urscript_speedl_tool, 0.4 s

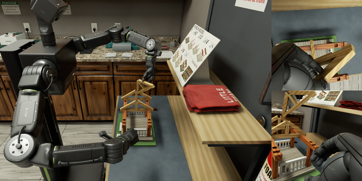R -37 604 634, -15 76 63, 76 -32 56, 25, tips 12 21 104, 20 58 105, 5 58 105, -8 34 56, -18 33 50. L 50 462 910, -61 49 -62, -50 -85 -18, 13, tips 13 -28 105, 17 -54 108, 3 -53 106, -8 -34 56, -18 -33 50. Base. Camera 812, 0 50 87, 100 0 0

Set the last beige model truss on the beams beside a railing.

speedl(in_tool([0.000, 0.000, 0.000, 0.00, 0.00, 0.00]), a=5) # right
rq_move(177) # right
set_thumb([0.000, 0.000, 0.000]) # right
set_index([0.000, 0.000, 0.000]) # right
set_middle([0.000, 0.000, 0.000]) # right
set_ring([0.000, 0.000, 0.000]) # right
set_little([0.000, 0.000, 0.000]) # right
speedl(in_tool([0.060, 0.007, 0.065, -0.24, 0.39, -0.56]), a=5) # left
rq_move(255) # left
set_thumb([0.000, 0.000, 0.000]) # left
set_index([0.000, 0.000, 0.000]) # left
set_middle([0.000, 0.000, 0.000]) # left
set_ring([0.000, 0.000, 0.000]) # left
set_little([0.000, 0.000, 0.000]) # left
set_base([0.000, 0.000, 0.000])
